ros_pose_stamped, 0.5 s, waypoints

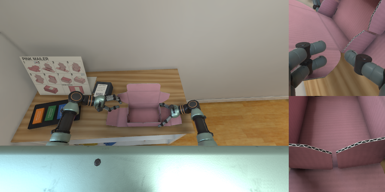R 396 -102 39, 0 86 -51, 100 -1 -1, 126, tips 0 -84 141, 12 77 145, -12 75 146. L 424 167 139, 12 -85 -51, -47 41 -78, 24, tips 0 19 142, 12 -22 144, -12 -21 144. Base. Head 0 60. Camera 119 1 770, 50 0 -86, 0 -100 0
right_pose: {position: {x: 0.3959, y: -0.1019, z: 0.0386}, orientation: {x: -0.618, y: -0.608, z: -0.350, w: 0.354}}
right_gripper: {position: 0.1261}
right_thumb: {thumb_x: 0.0000, thumb_y: -0.0836, thumb_z: 0.1410}
right_index: {index_x: 0.0115, index_y: 0.0771, index_z: 0.1448}
right_middle: {middle_x: -0.0115, middle_y: 0.0747, middle_z: 0.1462}
left_pose: {position: {x: 0.4242, y: 0.1668, z: 0.1386}, orientation: {x: 0.241, y: -0.836, z: 0.488, w: 0.071}}
left_gripper: {position: 0.0237}
left_thumb: {thumb_x: 0.0000, thumb_y: 0.0189, thumb_z: 0.1416}
left_index: {index_x: 0.0115, index_y: -0.0224, index_z: 0.1439}
left_middle: {middle_x: -0.0115, middle_y: -0.0214, middle_z: 0.1439}
base: {forward: 0.0000, left: 0.0000, turn_left: 0.000}
head: {pan: 0.001, tilt: 1.042}

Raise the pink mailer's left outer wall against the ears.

right_pose: {position: {x: 0.3961, y: -0.1013, z: 0.0380}, orientation: {x: -0.618, y: -0.609, z: -0.348, w: 0.356}}
right_thumb: {thumb_x: 0.0000, thumb_y: -0.0529, thumb_z: 0.1512}
right_index: {index_x: 0.0115, index_y: 0.0593, index_z: 0.1507}
right_middle: {middle_x: -0.0115, middle_y: 0.0375, middle_z: 0.1532}
left_pose: {position: {x: 0.4242, y: 0.2567, z: 0.0850}, orientation: {x: 0.049, y: -0.916, z: 0.397, w: 0.021}}
left_gripper: {position: 0.0285}
left_thumb: {thumb_x: 0.0000, thumb_y: 0.0230, thumb_z: 0.1459}
left_index: {index_x: 0.0115, index_y: -0.0219, index_z: 0.1467}
left_middle: {middle_x: -0.0115, middle_y: -0.0225, middle_z: 0.1468}
base: {forward: 0.0000, left: 0.0001, turn_left: 0.000}
